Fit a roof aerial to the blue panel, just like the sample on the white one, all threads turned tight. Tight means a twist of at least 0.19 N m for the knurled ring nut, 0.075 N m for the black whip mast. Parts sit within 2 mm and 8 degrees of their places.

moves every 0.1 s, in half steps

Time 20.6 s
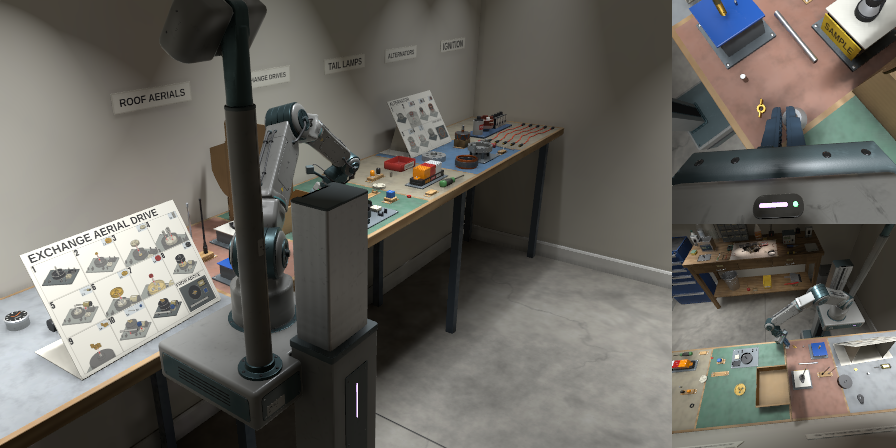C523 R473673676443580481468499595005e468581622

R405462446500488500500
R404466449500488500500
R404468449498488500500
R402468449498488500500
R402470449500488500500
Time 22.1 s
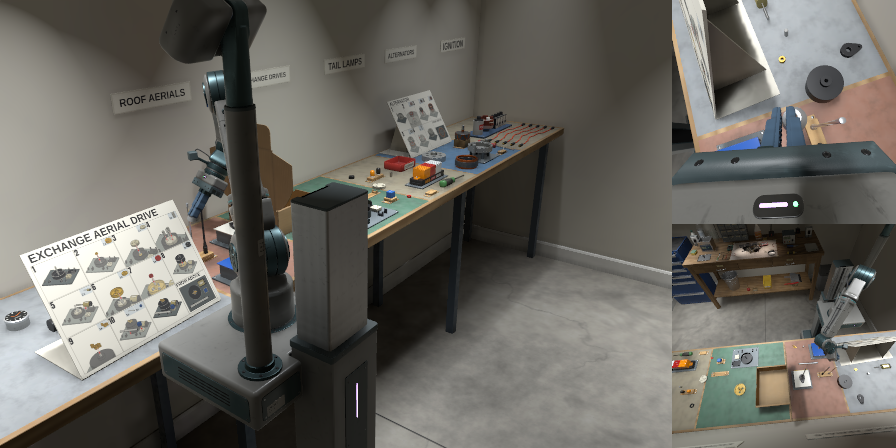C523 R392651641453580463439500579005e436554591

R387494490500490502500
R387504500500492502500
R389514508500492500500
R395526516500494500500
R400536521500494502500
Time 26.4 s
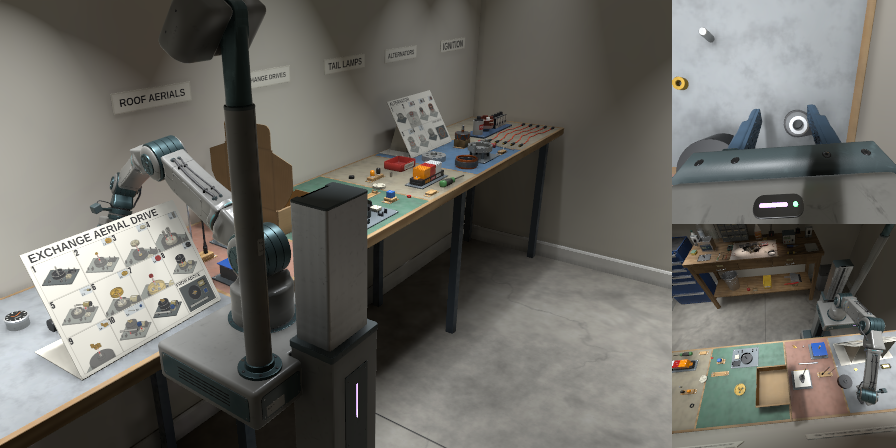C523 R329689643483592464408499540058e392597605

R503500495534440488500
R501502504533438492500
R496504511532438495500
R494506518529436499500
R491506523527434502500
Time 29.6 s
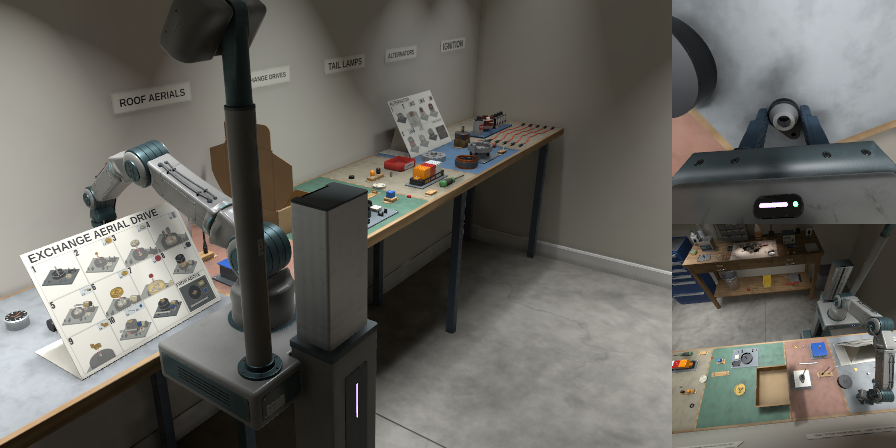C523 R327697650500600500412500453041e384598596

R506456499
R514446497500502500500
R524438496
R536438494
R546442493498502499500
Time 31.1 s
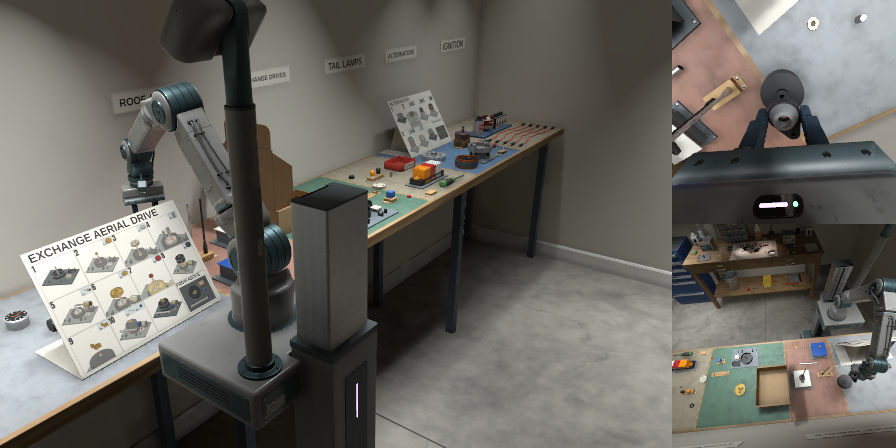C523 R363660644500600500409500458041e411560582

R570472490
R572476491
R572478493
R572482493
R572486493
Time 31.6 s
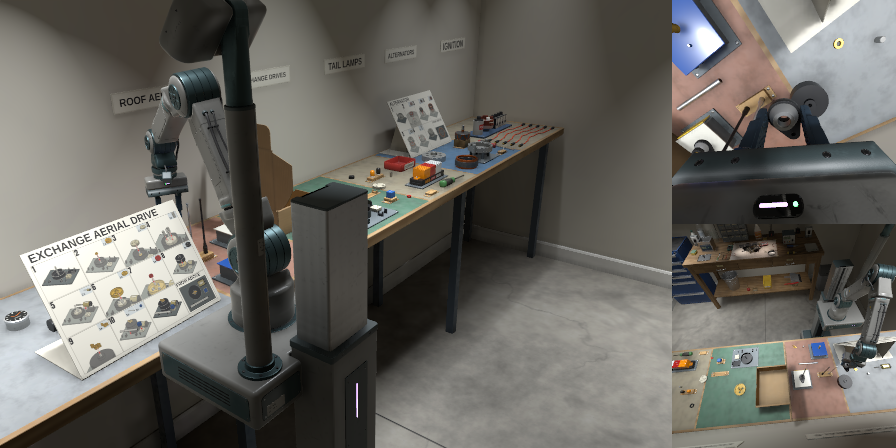C523 R381654642499600500409500459041e423552577

R574490493
R574492493500498498500
R574496493500496498500
R574500493
R574506491500496500500
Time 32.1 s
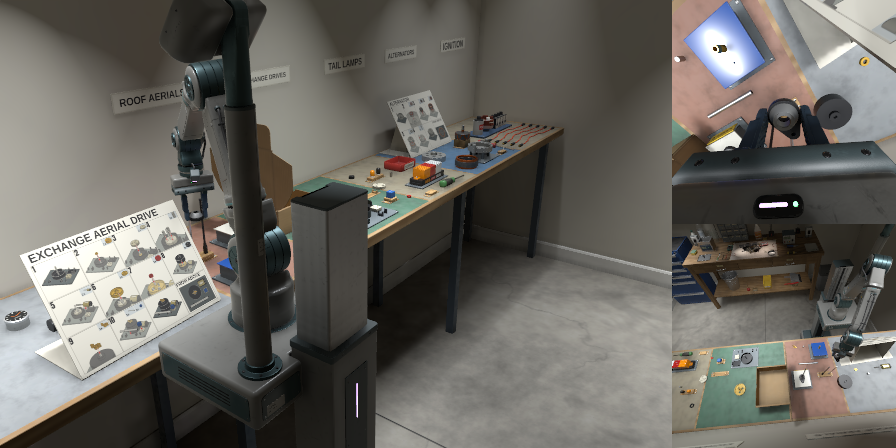C523 R400653640500600500410500457041e433547572

R575510488500494500500
R573512489500492500500
R573516489500492498500
R571520489500494498500
R567524488500494500500
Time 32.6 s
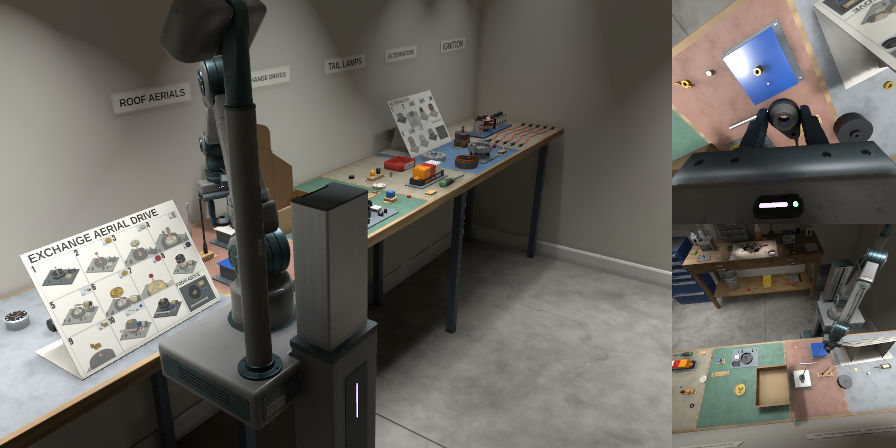C523 R417656637500600500412500452041e440544570

R561532488500492500500
R553540490500492500500
R537544493
R524544496500498500500
R514540497
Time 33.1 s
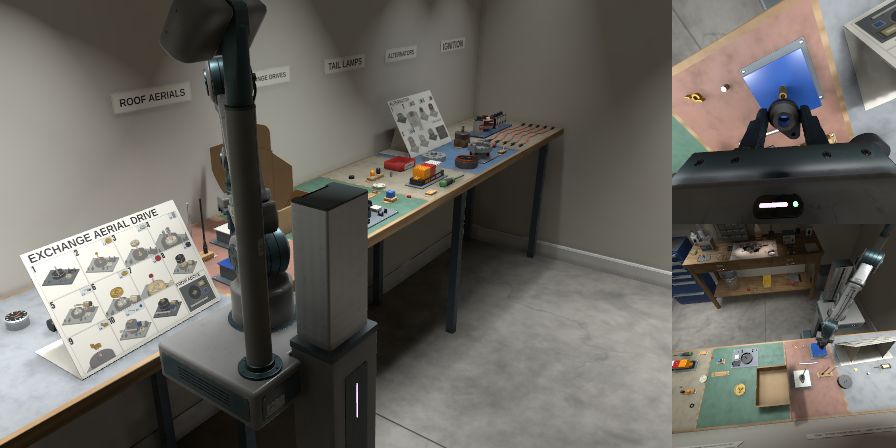C523 R431666634500600500415500447041e442545573

R506536499
R502528500
R500520500
R500510500
hold
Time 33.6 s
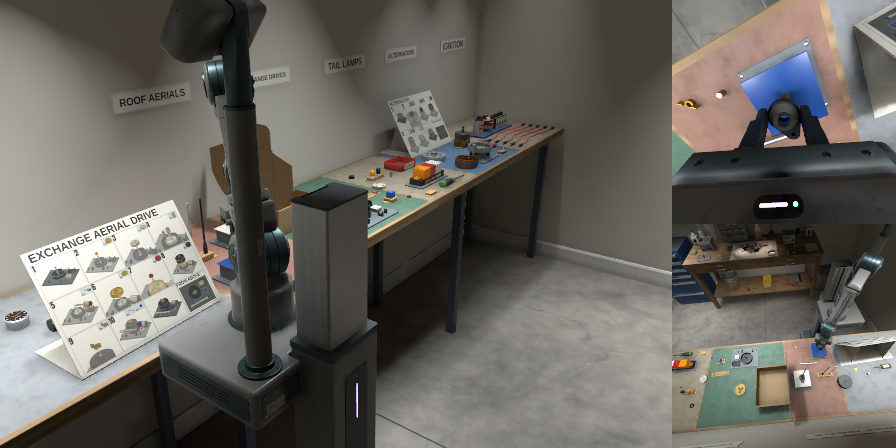C523 R432673634500600500415500447041e440547577

hold
hold
R499504496500498500500
R498508492
R498514492
R499516496
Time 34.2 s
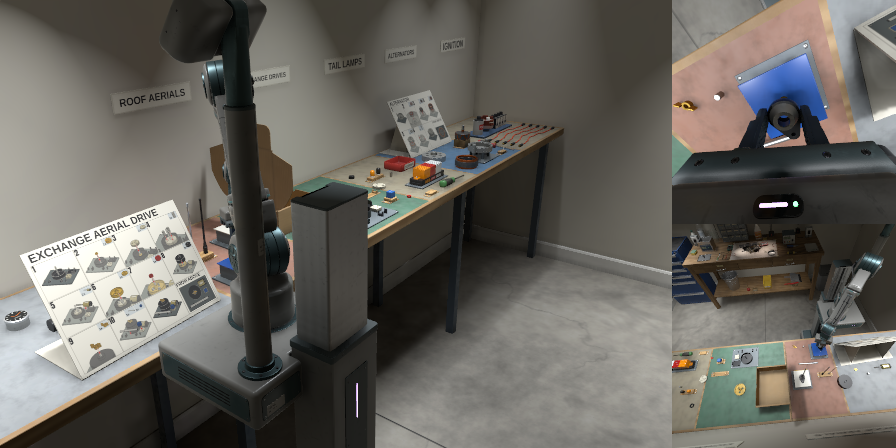C523 R431675633500600500415500447041e439547578

R500516498
R500516500
R500518500
R500520500
R500520500
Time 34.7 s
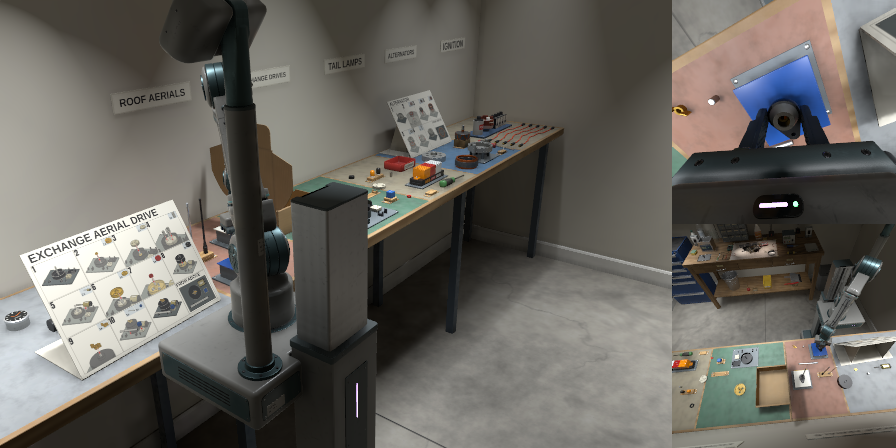C523 R431679633500600500415500447041e438549581

R500522500
R500520500
R500516500
R500510500
R500508500
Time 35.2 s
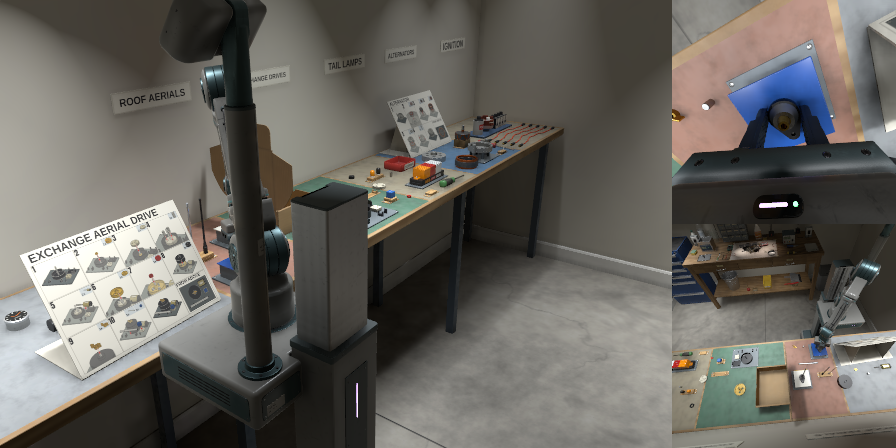C523 R431684633500600500415500447041e437551585

hold
hold
hold
R500500500500500500511
hold
hold
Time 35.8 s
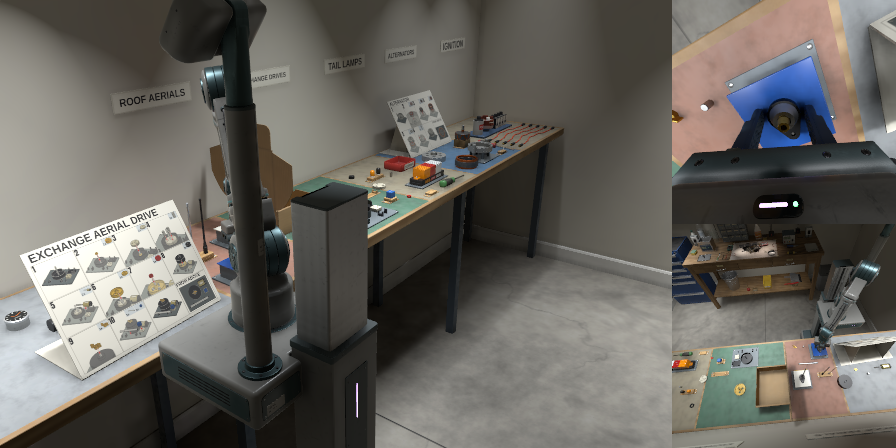C523 R431684633499600500415500447052e437551586

hold
R500488500
R502468500
R502442500
R502418500
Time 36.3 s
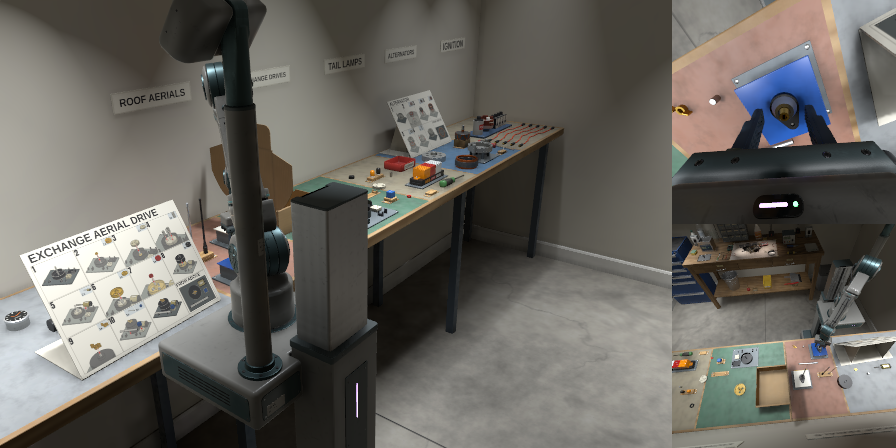C523 R432676633499600500415500447052e438549581

R516418507500494498490
R541436517500488498500
R566468528500482500500
R580500535500478500500
R584524534500476500500
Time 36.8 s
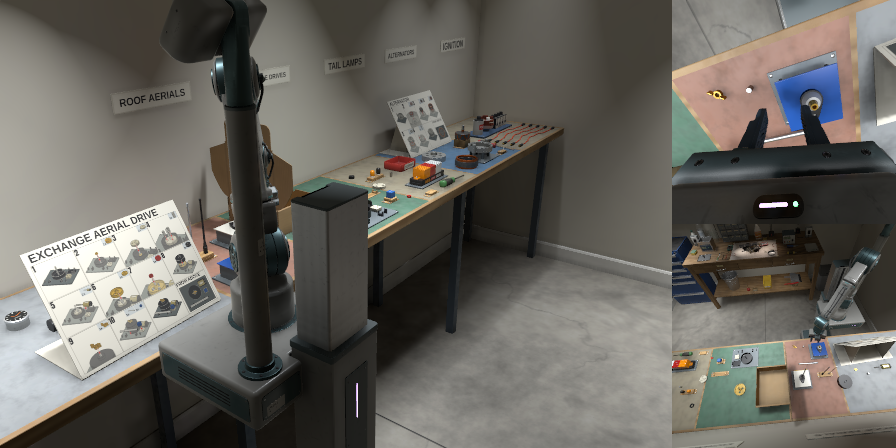C523 R446666639500600500424500435042e445545575

R584534536500476498500
R575530532500478498500
R557520524500484500500
R532512513500490500500
hold
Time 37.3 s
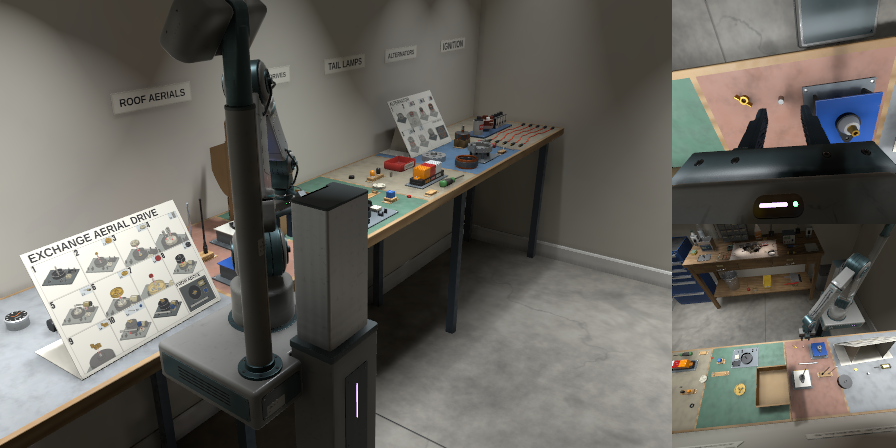C523 R460672644500600499434499425042e449549585

R502500501
hold
hold
B499500501
B498500505
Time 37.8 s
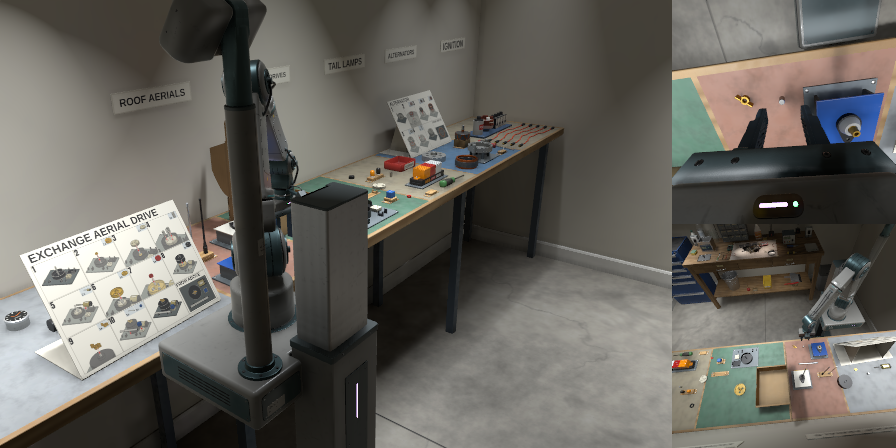C523 R460672645500600500434500425042e449549585

B496500510
B493500517
B490500522
R500500498 B487500528
B485500533
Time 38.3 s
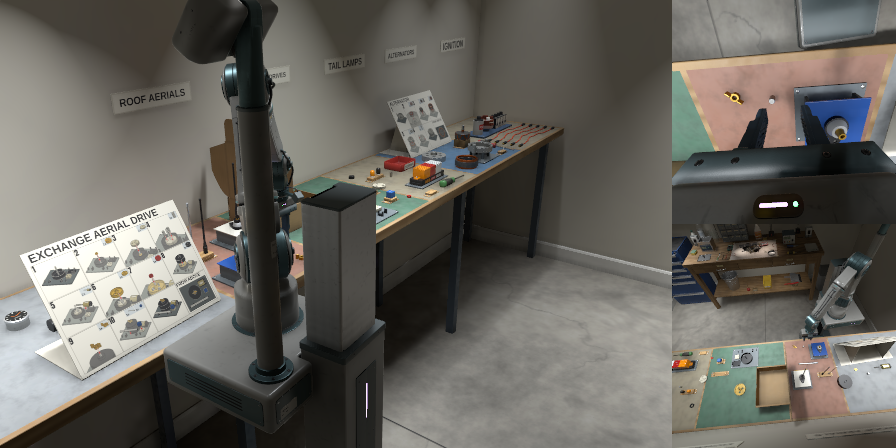C523 R456672641500600500440500420042e450549582

R498500500 B483499538
B481499543
B478499547
B476499551
B474499556
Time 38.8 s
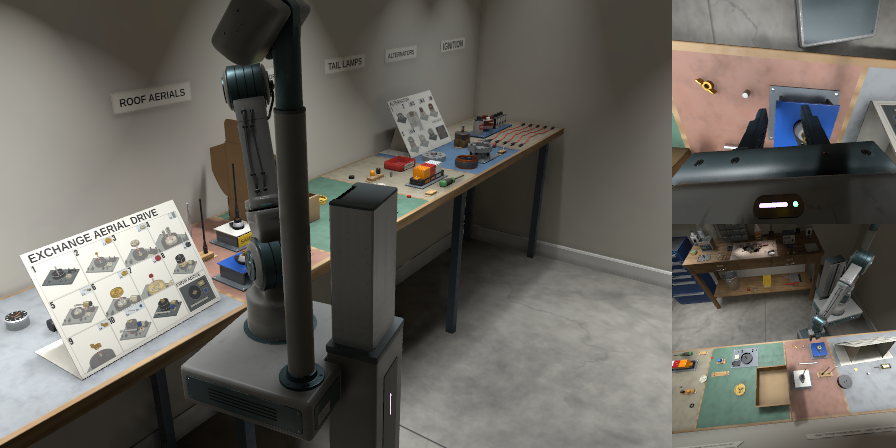C523 R448672632500600500453500411042e451549573

B472498561
B470498565
R500500498 B469498569
B467498571
B466497575
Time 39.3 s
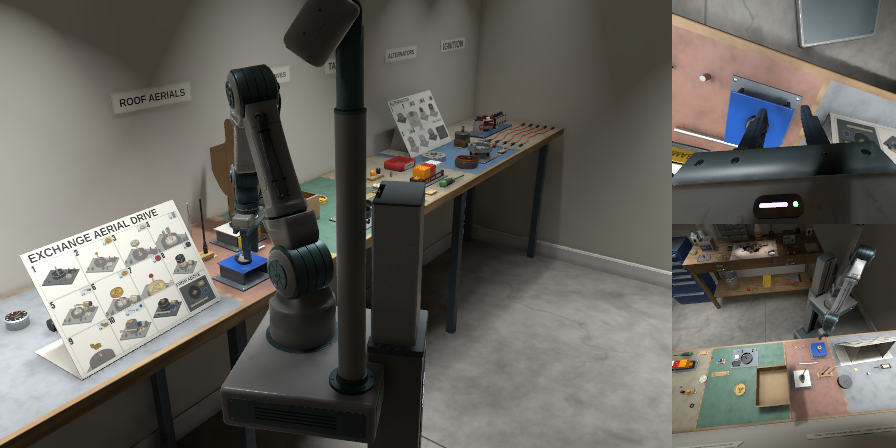C523 R439672616500600500476500403042e456549559

B464497578
B463497580
B462497581
B461497585
B460496587
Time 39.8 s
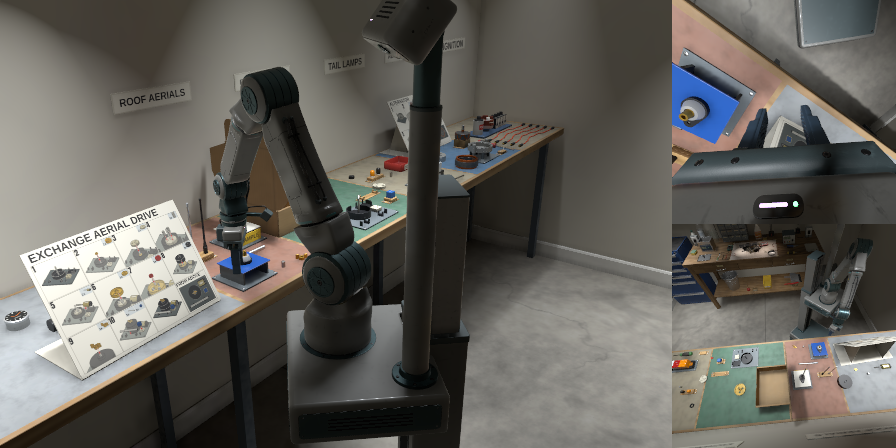C523 R433672594500600500506500400042e466549546

B459496588
B459496589
B458496588
B458496589
B458496589
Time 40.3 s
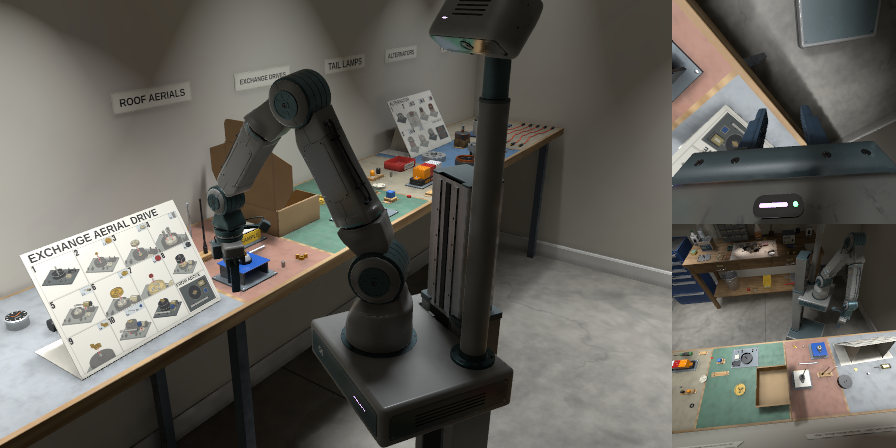C523 R436672569500600500538500407042e482549534

B459496589
B459496589
B460496588
B460496586
B461496584
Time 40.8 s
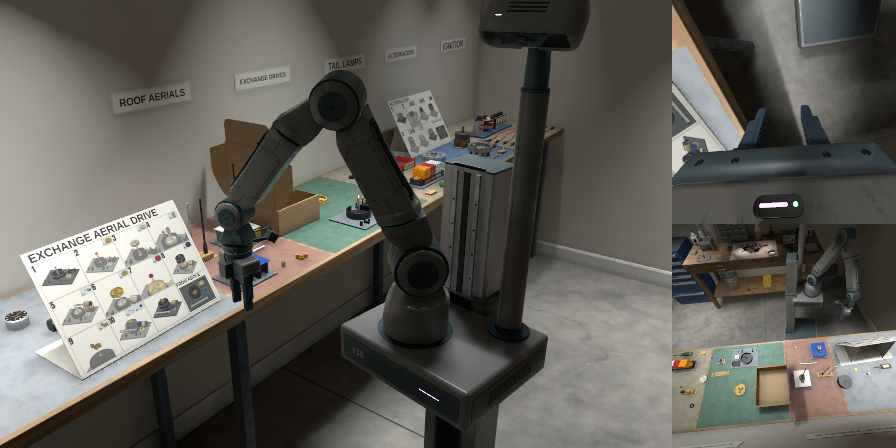C523 R444672549500600500563500422042e500549529

B461496582
B463496580
B464496577
B465496574
B466497570
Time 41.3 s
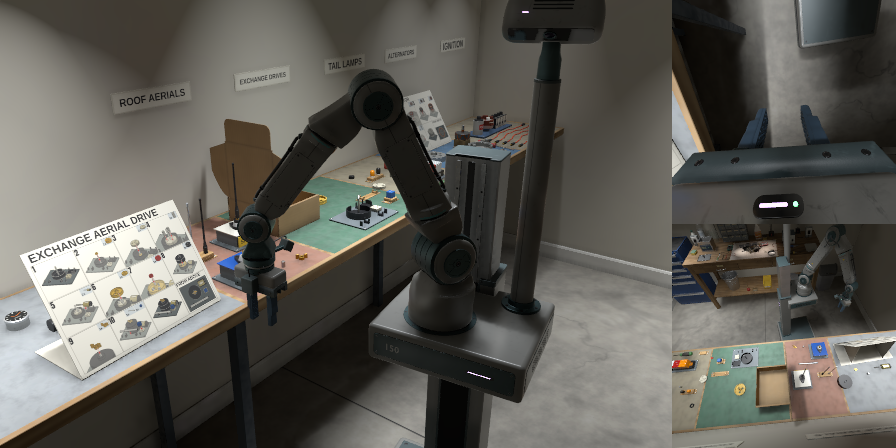C523 R459672530500600500584500446042e518549529

B468497566
B470497562
B472497559
B474497552
B476498547
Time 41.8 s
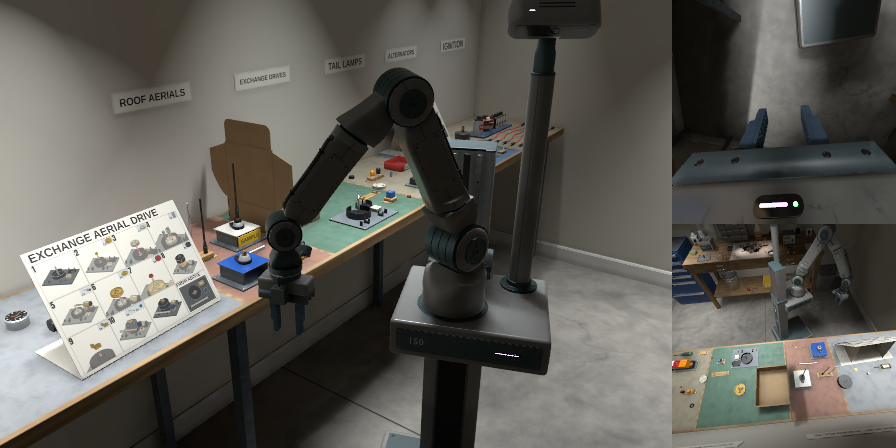C523 R474672521500600500595500467042e532549533

R498500500 B478498542
B480498538
B483498535
B485498529
R500500500 B487499525
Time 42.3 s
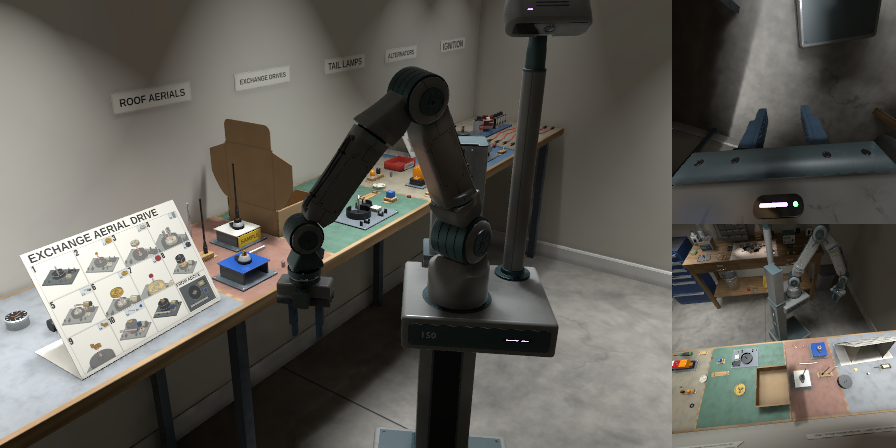C523 R483672517500600500598500481042e540549537

B489499520
B492499516
R498500500 B495499512
B497499508
hold
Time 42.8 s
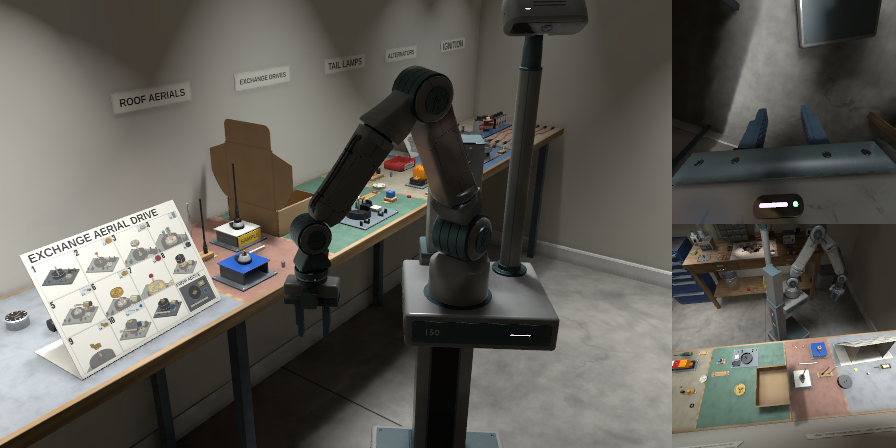C523 R486672517500600500599500485042e542549540

B496499501
B491499498
B484499494
B478499488
B472500482
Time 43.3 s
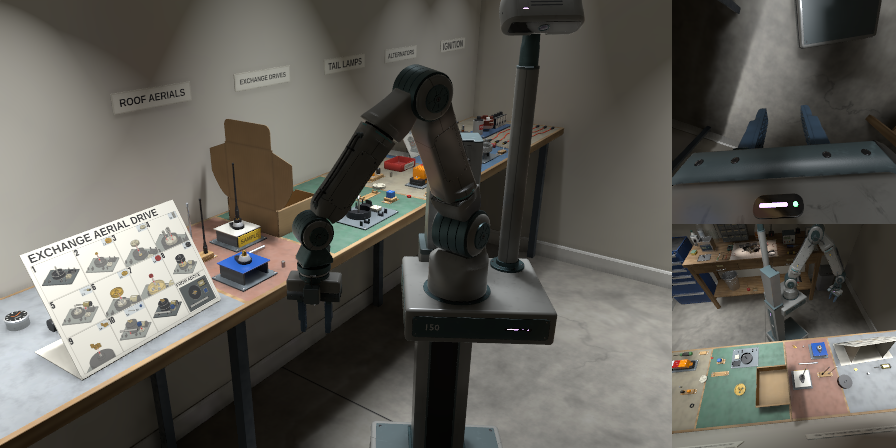C523 R487672523500600500599500486042e543549545

B467500476
B462501472
B457501471
R500500502 B452502469
B447502469
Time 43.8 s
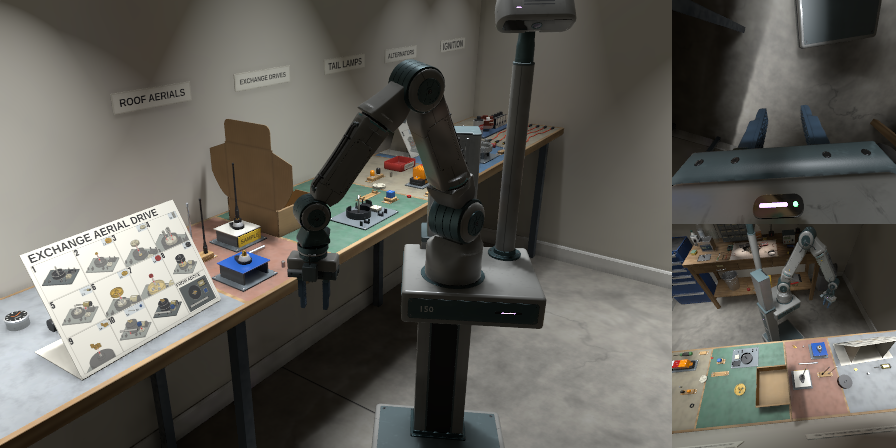C523 R486672550500600500598500480042e543549567

B443503468
B439503469
B435504468
B432504470
B430504470
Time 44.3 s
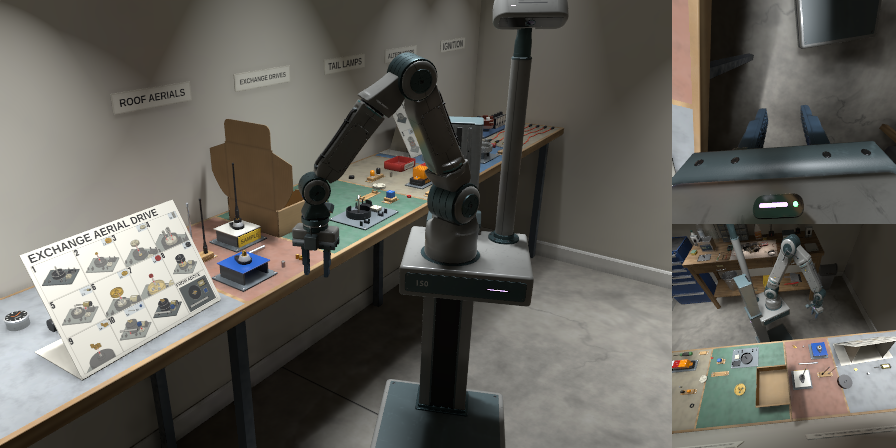C523 R486672592500600500595500470042e545549602

B427504471
B425504471
B423504472
B423504474
B422504474
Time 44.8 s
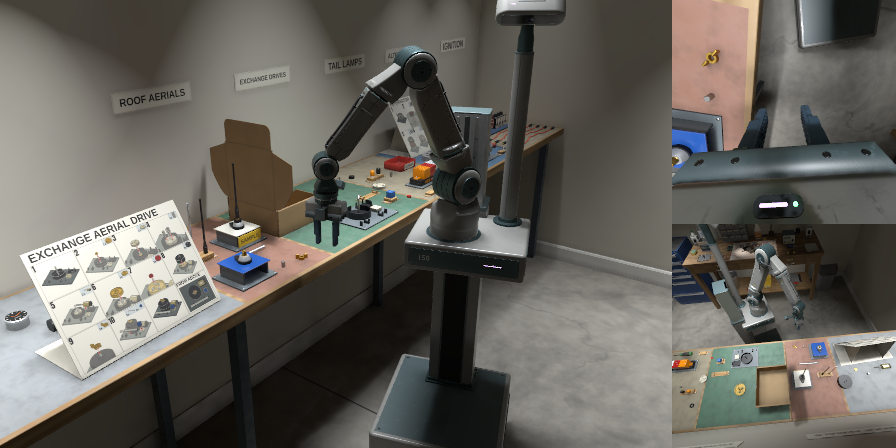C523 R493672640500600500592500460042e552549643

B422504474
B421503475
B422503475
B424503475
B426503473
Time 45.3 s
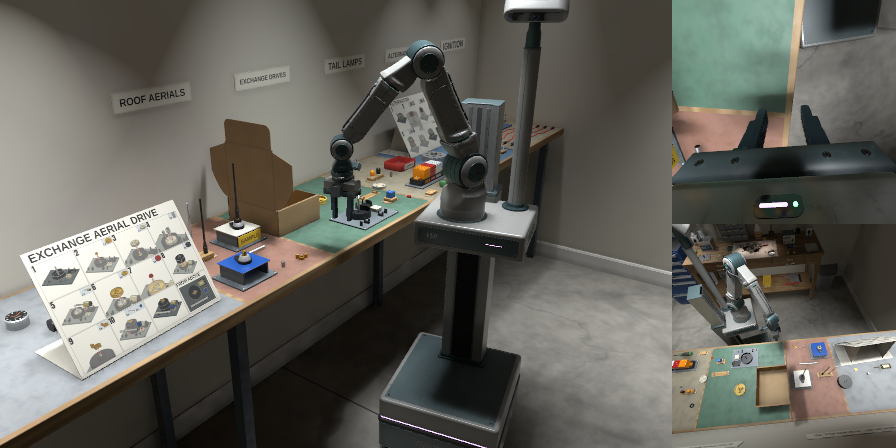C523 R504672683500600500587500451042e564549685

B427503475
B429503477
B432502478
B436502481
B440502482
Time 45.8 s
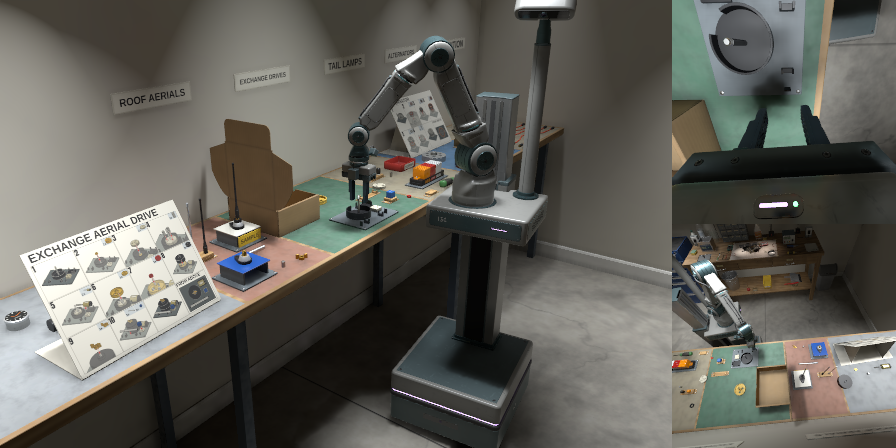C523 R520672729500600500582500442042e579549721

B443502482
B447501485
B452501487
B457500489
B462500490
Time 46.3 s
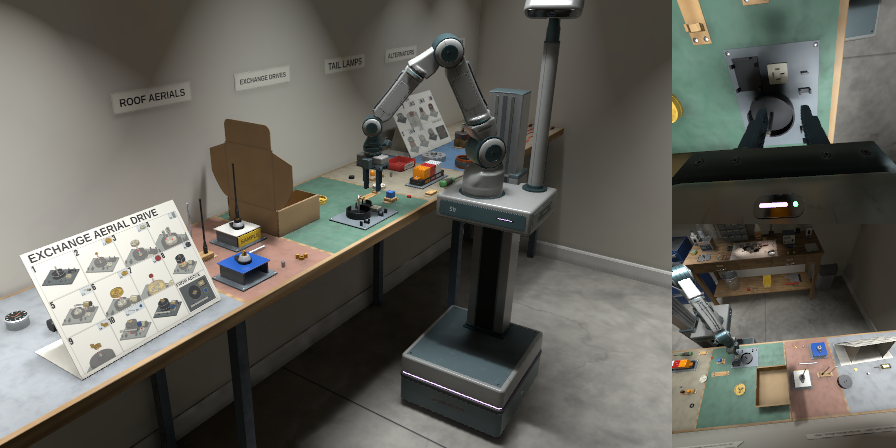C523 R533672757500600500578500437042e592549747

B467500492
B473500492
B478500495
R500500498 B484500497
B490500497
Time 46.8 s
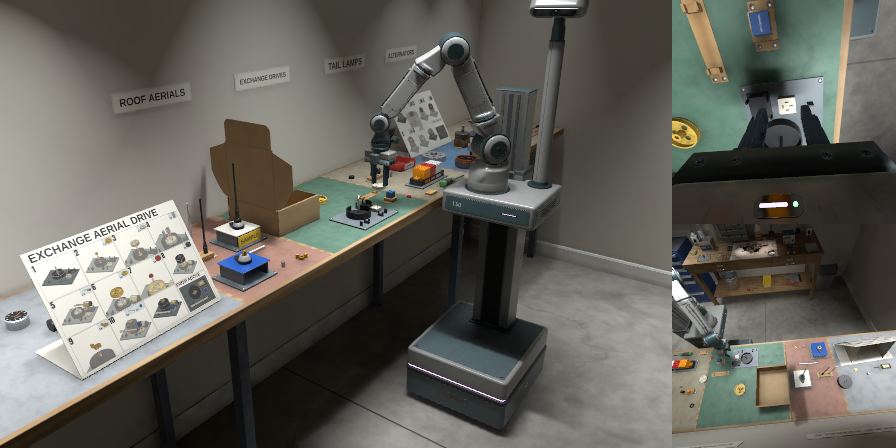C523 R540672770500600500576500435042e600549759

B495500498
hold
hold
hold
R495500524500494500500 B500500500
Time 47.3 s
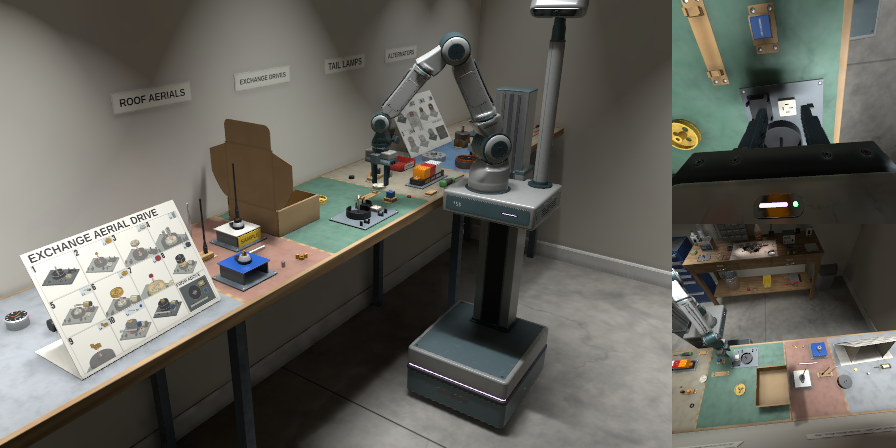C523 R541672770500600500576500436042e600549760

R487500550500486500500
R480500581500478500500
R478502598500474500500
R476502606500472500500
R474502609500470500500
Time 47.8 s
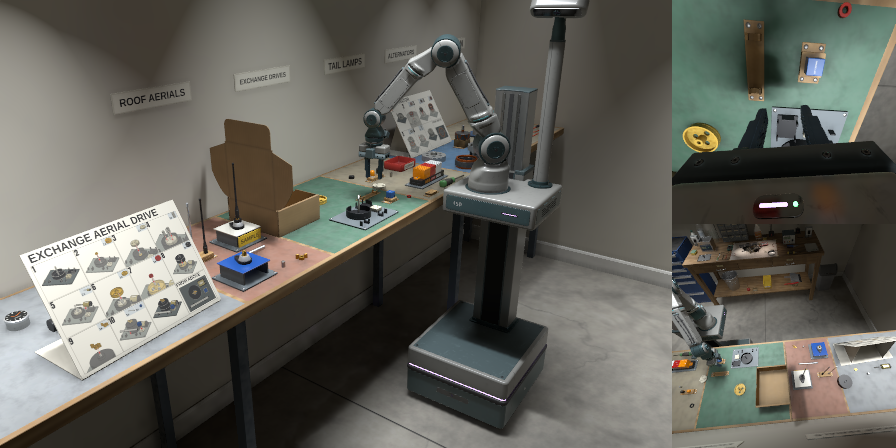C523 R536672793501600499588499453042e595552769

R474502607502470500500
R476502606502470500500
R476500606502470501500
R476502608500472502500
R474502607500472500500
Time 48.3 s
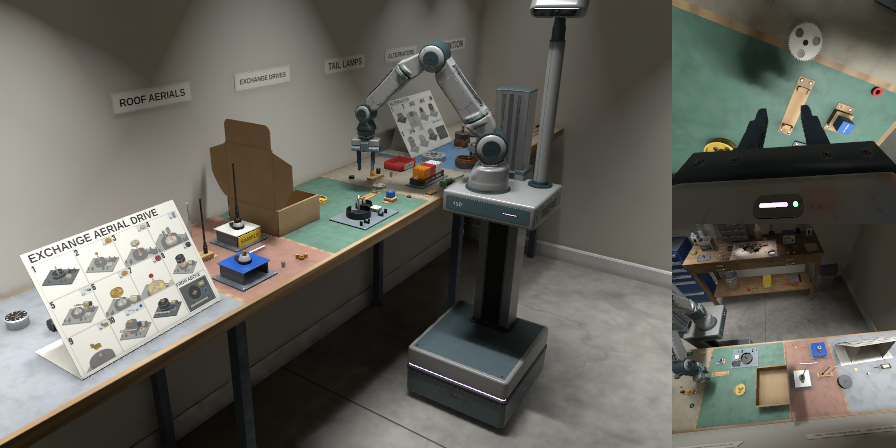C523 R529673820500600500598500478042e588557783

R474502607500470500500
R474502607500470500500
R476504606502470501500
R476506606502472501500
R475508604500472500500
